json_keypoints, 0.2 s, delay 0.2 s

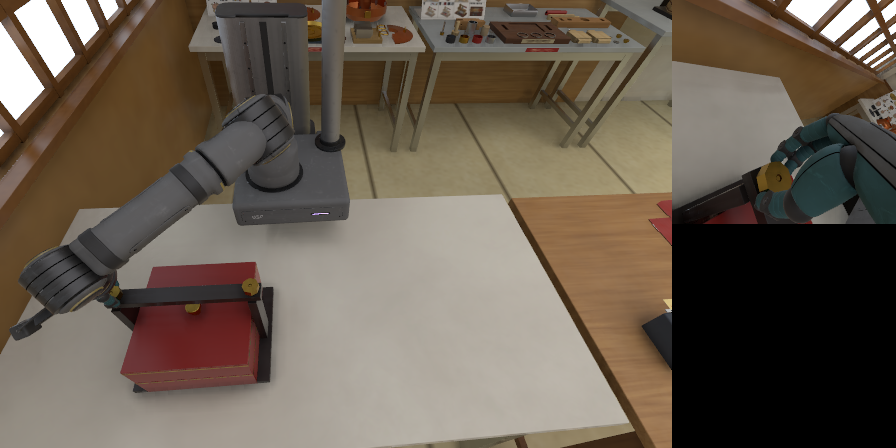R 422 -271 213, 0 0 -100, -88 -47 0, 26, tips 12 19 105, 20 58 105, 5 57 105. Base. Camera 738 70 754, -63 9 -77, 10 99 4
{"arm": {"points": [421.3, -271.3, 333.2, 442.0, -260.1, 213.3, 401.4, -282.0, 213.1], "thumb": [12.1, 19.1, 104.9], "index": [19.9, 58.5, 105.2], "middle": [4.5, 57.2, 105.0]}, "base": [0.0, 0.0, 0.000]}

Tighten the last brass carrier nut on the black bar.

{"arm": {"points": [422.8, -270.6, 334.4, 425.8, -242.3, 214.3, 419.4, -299.3, 214.4], "thumb": [12.4, 14.1, 104.7], "index": [19.9, 63.5, 105.2], "middle": [5.5, 63.6, 105.0]}, "base": [0.2, 0.0, 0.000]}
